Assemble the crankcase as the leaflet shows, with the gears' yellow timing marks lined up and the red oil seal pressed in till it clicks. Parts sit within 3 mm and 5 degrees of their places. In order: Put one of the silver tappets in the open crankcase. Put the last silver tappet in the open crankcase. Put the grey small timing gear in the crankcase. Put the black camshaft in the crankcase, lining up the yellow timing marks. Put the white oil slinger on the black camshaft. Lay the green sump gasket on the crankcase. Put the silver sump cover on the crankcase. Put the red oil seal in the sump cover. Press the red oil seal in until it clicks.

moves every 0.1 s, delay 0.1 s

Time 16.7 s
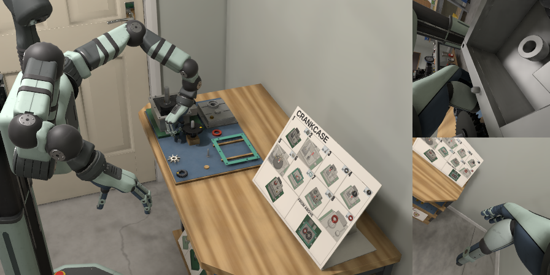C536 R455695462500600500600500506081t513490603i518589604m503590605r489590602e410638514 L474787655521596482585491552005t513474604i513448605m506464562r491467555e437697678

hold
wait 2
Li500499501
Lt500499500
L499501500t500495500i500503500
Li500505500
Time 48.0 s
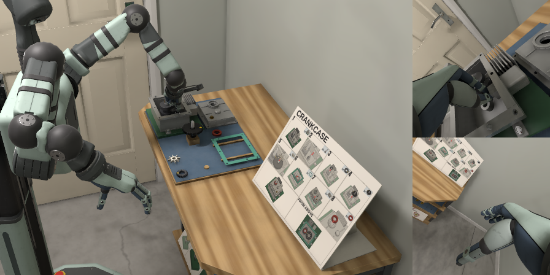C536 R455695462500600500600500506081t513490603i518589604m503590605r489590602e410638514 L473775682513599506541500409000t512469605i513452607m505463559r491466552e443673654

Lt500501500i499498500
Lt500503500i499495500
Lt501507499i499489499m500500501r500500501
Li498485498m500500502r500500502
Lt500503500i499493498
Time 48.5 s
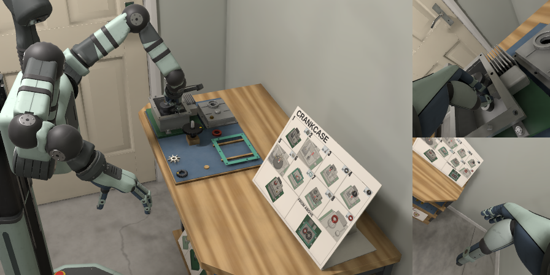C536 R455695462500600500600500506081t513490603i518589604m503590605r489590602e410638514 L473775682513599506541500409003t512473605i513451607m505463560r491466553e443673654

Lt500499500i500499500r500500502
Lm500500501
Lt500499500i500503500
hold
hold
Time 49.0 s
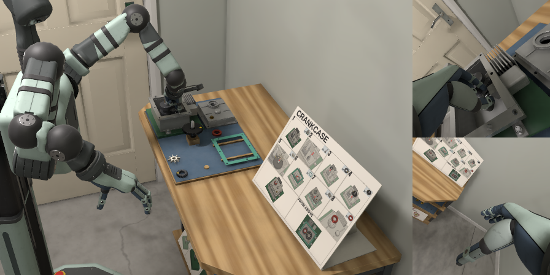C536 R455695462500600500600500506081t513490603i518589604m503590605r489590602e410638514 L473775682513599506541500409008t513475605i513446605m505463562r491466555e443673654

hold
L499488500
L498477500
L498473500
L498476500
L499485500
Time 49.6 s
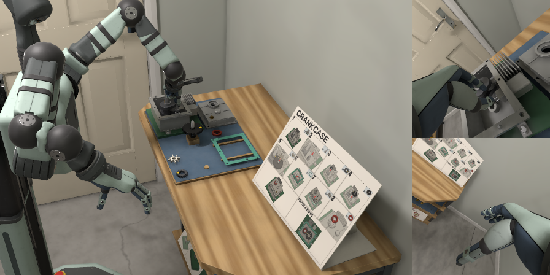C536 R455695462500600500600500506081t513490603i518589604m503590605r489590602e410638514 L472766682513599506541500409008t513475605i513446605m505463562r491466555e439667654

hold
hold
hold
L499499500
Lt500503501i500495502m500500504
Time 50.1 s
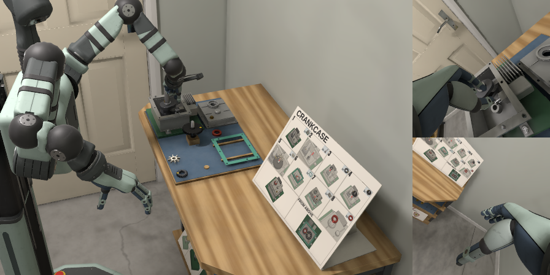C536 R456695462500600500600500506081t513490603i518589604m503590605r489590602e410638514 L472764682513599506541500409008t513475605i513446605m505463562r491466555e438665653

Lt499514502i499483502m499498517
Lt500526500i504473500m498480535
Lt500530498i505474498m500454538
Lt500522497i504482497m500455524
Lt500512497i505491498m502466507
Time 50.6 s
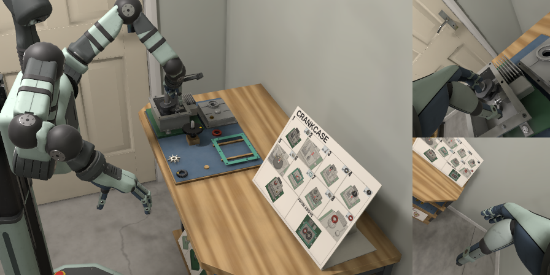C536 R455695462500600500600500506081t513490603i518589604m503590605r489590602e410638514 L473764681513599506541500409064t512503605i516417606m504435604r491466555e437665653

Lm501477499
Lm500481497
Lm499485496
Lm498488496
L495500502500500500500t500493501i500501500m497496498
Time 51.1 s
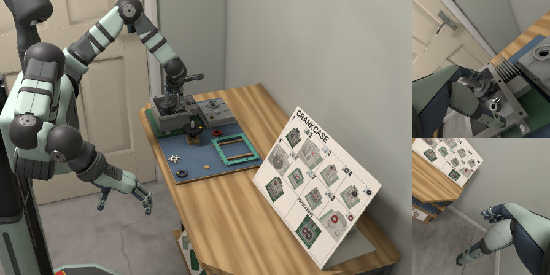C536 R456695462500600500600500506081t513490603i518589604m503590605r489590602e410638514 L473764681513599506540501408081t512510603i520411604m508407605r491466555e438665653

L496500493500505500500t500490502i500505501m497507501
L497500482500512500500t500488501i500508501m497512501
L499501471499521501500t500493500i500509500m497515501
L502500463499528501500t500495500i500510500m499512500
L503501460500533501500t500495500i500504500m500510500
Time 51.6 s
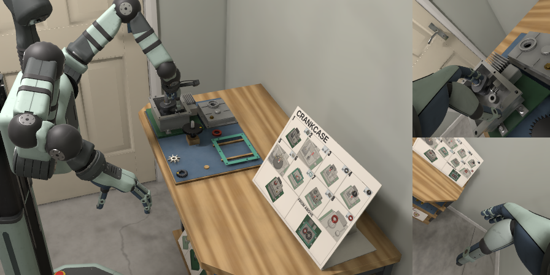C536 R455694462500600500600500506081t513490603i518589604m503590605r489590602e410638515 L473764672513599503518500402065t513498604i520422605m505420605r491466555e437663650

L503501460500537502500i500504500m500505500
L503501463500538502500t500496500i500501500m500501500
L502501465500538502500t501487500i499507500m500504500r500500499
L502501466500538502500t500499500i500502500m500502500r500500501e494496505
L502501467500538501500t500503500e494498511
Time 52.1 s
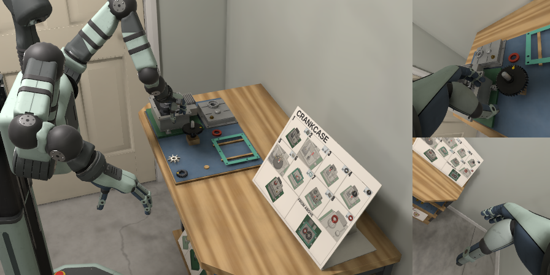C536 R455695462500600500600500506081t513490603i518589604m503590605r489590602e410638515 L475765651508600496451501413047t513488605i520429605m505428605r491466555e434658645

L502501468500538501500r500500501e493500515
L502500468501538501500t500503500e493502519
L503500468501538501500
L502501467501538501500
L502501467501538500500
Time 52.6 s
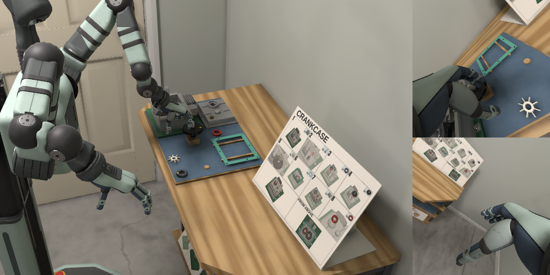C536 R455695462500600500600500506081t513490603i518589604m503590605r489590602e410638514 L477765633502600495406500465052t513493605i520428605m505428605r491466556e431658653

L502501467501538500500
L502501466502538500500
L502502465502538500500
L502508464501539499500
L502515466501539499500
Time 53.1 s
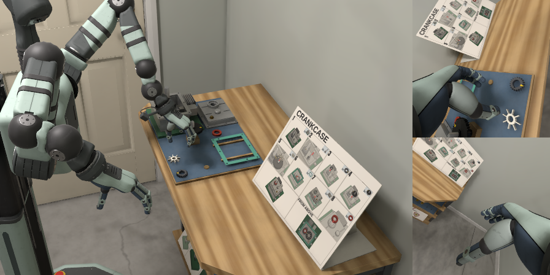C536 R455695462500600500600500506081t513490603i518589604m503590605r489590602e410638514 L479767615499600498406500534052t513493605i520428605m505428605r491466556e430664663

L501525474501536499500
L500532482501532499500
L499530491500525499500
L499523497500517499500
L499512500500509499500
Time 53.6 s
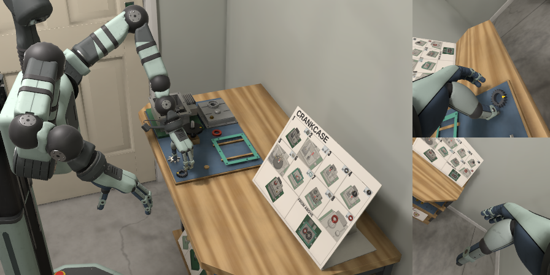C536 R456695462500600500600500506081t513490603i518589604m503590605r489590602e410638514 L480780605500600500439500579052t513493605i520428605m505428605r491466556e440677663

hold
L498500501
hold
L499501501t500499500i500501500m500501500
L500507501t500495500i500505500m500505500
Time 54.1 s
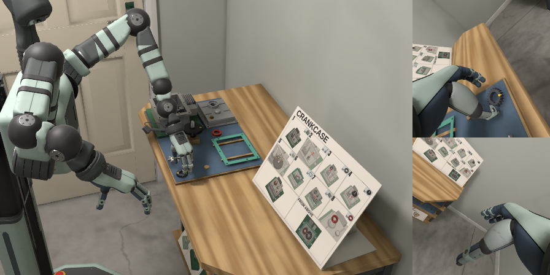C536 R455695462500600500600500506081t513490603i518589604m503590605r489590602e410638514 L479783605501600501443500582052t513493605i520428605m505428605r491466556e442680663

L501514501500499500500
L500516501t500495500i500505500m500505500
L499513501t500496500i500505500m500505500
L499507501t500496500i500505500m500505500
Lt500496500i500505500m500505500
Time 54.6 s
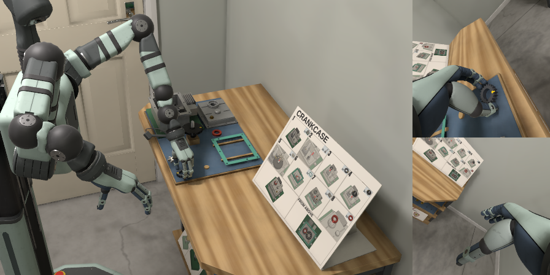C536 R456695462500600500600500506081t513490603i518589604m503590605r489590602e410638514 L480789605501600501442500582039t513487605i520435605m505436605r491466556e445684662

Lt500496500i500505500m500505500
Lt500501500i500505500m500503500
Lt500496499i500501499m500501499r500500499
Lt500491498i499502499m500503498r500500498
L499500500t501486498i499503499m500504499r500500497
Lt501488498i499505499m500505499
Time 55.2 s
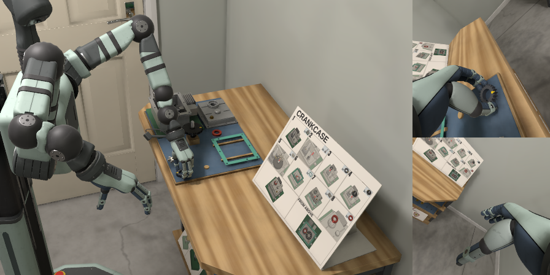C536 R455695462500600500600500506081t513490603i518589604m503590605r489590602e410638514 L480790605501600501442500582034t513485604i520439605m505439605r491466555e445685662

Li500506499m500506499r500500498
Lr500500498
Lr500500498
Le503495491
Lr500500498e506487478
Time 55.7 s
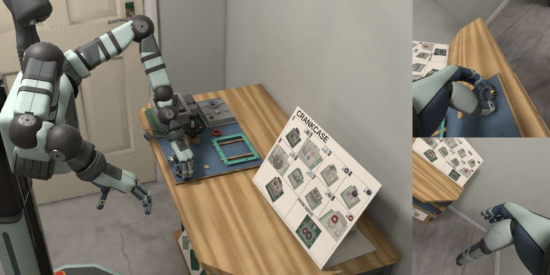C536 R455695462500600500600500506081t513490603i518589604m503590605r489590602e410638514 L480790605501600501442500582032t513484604i520439605m505439605r491466551e445685662

Le508484468
Le508486465
L499500501r500499498e508490463
Le507492462
Le506495461
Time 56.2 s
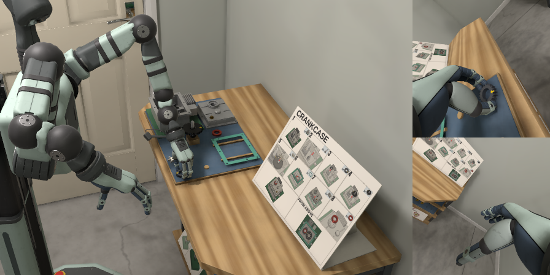C536 R455695462500600500600500506081t513490603i518589604m503590605r489590602e410638515 L480790605501600501443500582032t513484604i520439605m505439605r491466549e449678646

Le505498460
L499499501r500499499e504501462
L499494501500499500500e500497474
L499486501500498500500e495490487
L499474501500494500500e487477493
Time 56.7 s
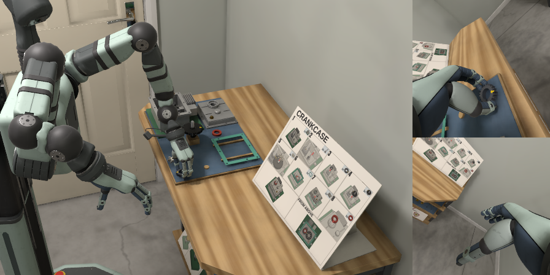C536 R456695461500600500600500506081t513490603i518589604m503590605r489590602e410638515 L480788605501600501442500581032t513484604i520439605m505439605r491464547e450676627

L498463501500490500500
L498451503500484500500
L498444507500480500500
L496444517500476500500
L493448529500474500500
